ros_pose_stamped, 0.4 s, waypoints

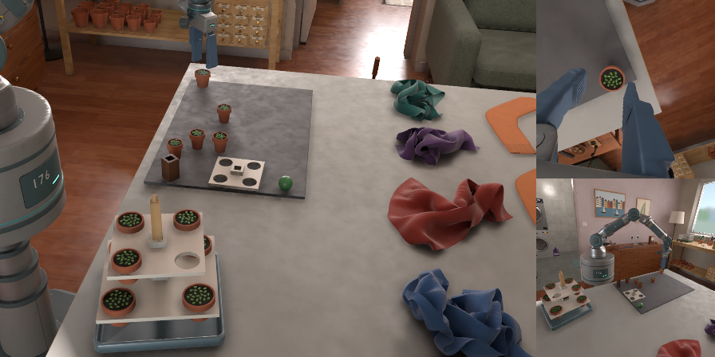R 315 589 942, -6 2 -100, -86 50 6, 58. Base. Camera 960 -966 1679, -21 79 -57, 96 29 5
pose: {position: {x: 0.3155, y: 0.5894, z: 0.9420}, orientation: {x: 0.498, y: -0.867, z: -0.024, w: 0.019}}
gripper: {position: 0.0582}
base: {forward: 0.0000, left: 0.0000, turn_left: 0.000}

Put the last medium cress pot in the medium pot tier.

pose: {position: {x: 0.3156, y: 0.5890, z: 0.9019}, orientation: {x: 0.502, y: -0.864, z: -0.024, w: 0.020}}
